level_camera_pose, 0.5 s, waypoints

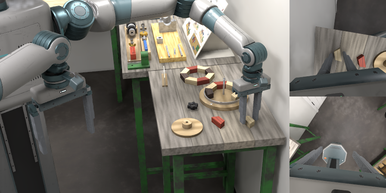R -244 680 957, 0 100 0, -81 0 -59, 128. L 326 934 1382, 0 100 0, -93 0 -37, 43. Base. Camera 1760, -3 51 86, 100 6 0
R439670489500600500419500441128 L582733595500600500407500463043 B500500500

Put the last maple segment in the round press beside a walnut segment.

L581734595500600500407500463000
